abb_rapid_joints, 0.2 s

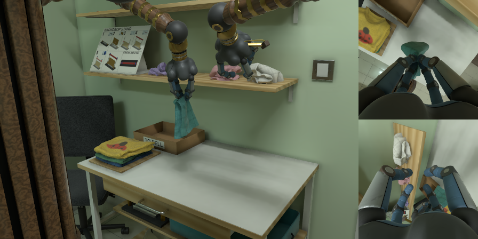R joints 64 93 -105 138 26 -61 -52, 683 -205 478, 77 16 -61, -57 61 -56, 49, tips 0 -34 179, 35 0 179, 0 34 179, -35 0 179. L joints 19 102 -117 112 70 -73 -95, 656 39 354, 35 18 -92, 92 -26 30, 4, tips 0 10 182, 11 -3 182, 2 -13 181, -11 2 181. Torso joints 522. Base. Camera -357 -725 617, 76 59 -28, 61 -79 -4
T_ROB_R: MoveAbsJ [64.0,92.6,-105.5,137.8,26.5,-60.9,-51.8], vmax, fine, tool0;
T_ROB_R: g_MoveTo 49.0;
T_ROB_R: Set_thumb [0.0,-34.1,179.4];
T_ROB_R: Set_index [34.8,0.3,179.1];
T_ROB_R: Set_middle [-0.1,34.4,178.8];
T_ROB_R: Set_ring [-34.7,0.0,179.1];
T_ROB_L: MoveAbsJ [19.2,102.3,-116.8,112.5,70.2,-72.9,-94.9], vmax, fine, tool0;
T_ROB_L: g_MoveTo 3.5;
T_ROB_L: Set_thumb [0.0,10.3,182.0];
T_ROB_L: Set_index [10.8,-2.9,182.3];
T_ROB_L: Set_middle [1.6,-12.8,180.7];
T_ROB_L: Set_ring [-11.3,1.8,181.1];
Set_torso [521.6];
Set_base [0.0,0.0,0.0];

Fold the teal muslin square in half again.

T_ROB_R: g_MoveTo 49.4;
T_ROB_R: Set_thumb [0.0,-33.6,179.3];
T_ROB_R: Set_index [34.4,0.3,179.0];
T_ROB_R: Set_middle [-0.1,34.5,178.8];
T_ROB_R: Set_ring [-34.4,0.0,179.1];
T_ROB_L: MoveAbsJ [18.1,102.0,-115.9,110.2,73.4,-75.3,-90.5], vmax, fine, tool0;
T_ROB_L: g_MoveTo 0.0;
T_ROB_L: Set_thumb [0.0,-8.6,172.0];
T_ROB_L: Set_index [-13.1,0.2,169.3];
T_ROB_L: Set_middle [-0.4,8.2,168.7];
T_ROB_L: Set_ring [10.7,-0.2,168.1];
